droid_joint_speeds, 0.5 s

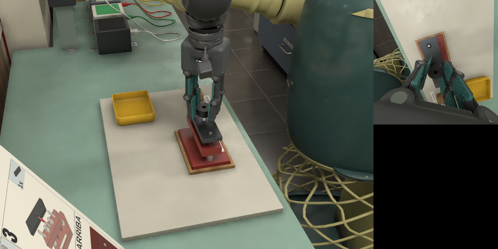R joints 104 -3 105 103 -73 -101 -140, 447 292 122, 0 0 -100, 94 -35 0, 29. Torso joints 423. Camera 491 1051 623, -1 -81 -58, -100 1 0

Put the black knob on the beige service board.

[0.21, 0.00, -0.10, -0.08, 0.16, 0.13, 0.09, 0.82, 0.001]
